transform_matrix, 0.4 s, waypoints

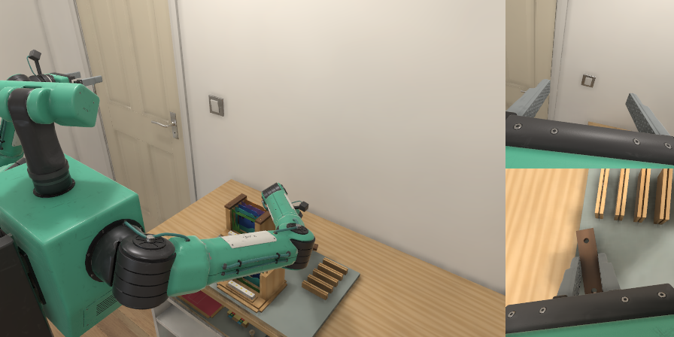R 734 -209 66, 16 -51 -84, -96 -29 0, 25. L 420 456 626, 100 5 -7, 5 -100 6, 110. Base. Camera -220 -757 1009, 67 55 -50, 63 -78 -1
right matrix: 0.245 -0.956 0.161 0.734 -0.807 -0.293 -0.513 -0.209 0.538 -0.004 -0.843 0.066; gripper: 0.025
left matrix: 0.069 0.054 0.996 0.420 0.059 -0.997 0.050 0.456 0.996 0.055 -0.072 0.626; gripper: 0.110
base: 0.000 0.000 0.000

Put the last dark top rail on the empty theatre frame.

right matrix: 0.450 -0.847 0.283 0.690 -0.713 -0.532 -0.457 -0.216 0.537 0.003 -0.843 0.129; gripper: 0.014
left matrix: 0.068 0.054 0.996 0.420 0.058 -0.997 0.050 0.456 0.996 0.054 -0.071 0.626
